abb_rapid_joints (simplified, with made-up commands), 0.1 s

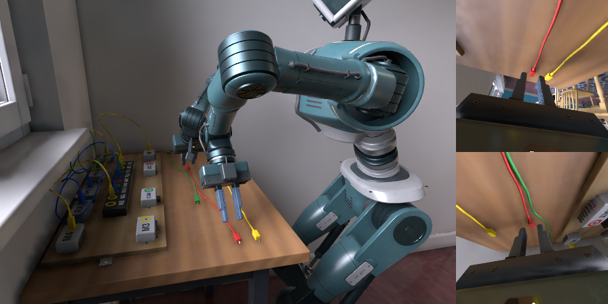R joints 92 13 -113 86 74 -96 -33, 498 -134 804, 18 -54 -82, 95 32 0, 23. L joints 103 31 -128 114 93 -92 8, 344 244 804, -19 55 -82, -94 -33 -1, 23. Torso joints 313. Base. Camera 342 861 1155, 2 -95 -30, -100 -2 0
T_ROB_R: MoveAbsJ [91.8,12.8,-113.4,86.2,73.5,-96.1,-32.9], v10, fine, tool0;
T_ROB_R: g_MoveTo 22.8;
T_ROB_L: MoveAbsJ [102.8,30.7,-127.9,113.9,93.1,-92.1,8.2], v10, fine, tool0;
T_ROB_L: g_MoveTo 22.8;
Set_torso [313.5];
Set_base [0.0,0.0,0.0];

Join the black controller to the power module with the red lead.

T_ROB_R: MoveAbsJ [92.1,12.3,-114.4,86.1,73.5,-96.0,-32.7], v40, fine, tool0;
T_ROB_L: MoveAbsJ [102.6,30.2,-128.3,113.7,93.0,-92.5,8.4], v20, fine, tool0;
Set_base [-0.1,0.0,0.0];
